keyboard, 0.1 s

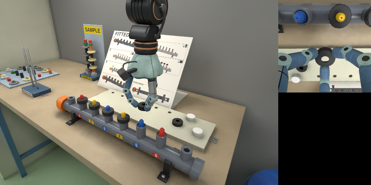R 16 242 432, -1 100 0, -41 0 91, 28, tips 0 -21 146, 20 11 146, -20 11 146. Base. Camera 353, 0 43 90, 100 -1 0

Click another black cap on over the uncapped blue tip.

> a3 r7 s18 x15
